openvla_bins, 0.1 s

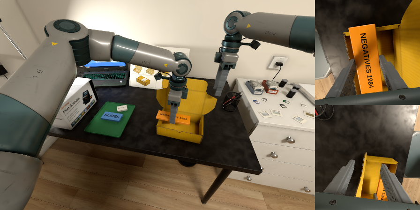R 272 -70 607, -3 83 55, -26 52 -81, 60. L 78 55 640, -1 77 64, 27 -61 74, 54. Base. Head 12 40. Camera 559, 0 -76 -65

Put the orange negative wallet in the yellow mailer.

128 128 128 128 128 128 120 131 137 137 128 128 128 100 128 128 128 128 128
